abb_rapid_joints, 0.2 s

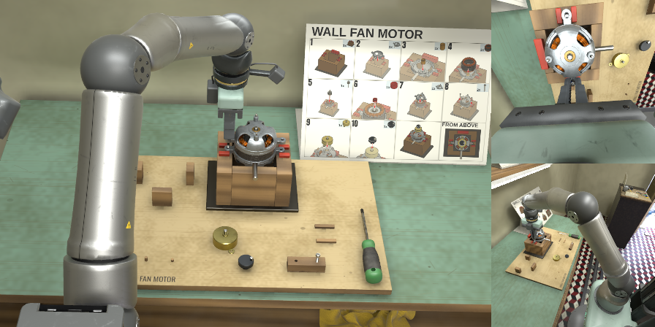R joints -1 34 -30 86 18 65 58, 574 -184 170, -1 0 -100, -100 0 1, 8. Torso joints 467. Base. Camera -701 -164 1191, 76 -3 -65, -1 -100 4
MoveAbsJ [-1.4,34.1,-30.1,85.9,17.9,65.3,58.1], vmax, fine, tool0;
g_MoveTo 7.8;
Set_torso [466.5];
Set_base [0.0,0.0,0.0];

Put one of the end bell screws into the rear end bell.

MoveAbsJ [-1.4,34.3,-30.0,86.3,18.1,64.6,57.9], vmax, fine, tool0;
g_MoveTo 0.3;
Set_base [0.0,0.2,0.0];
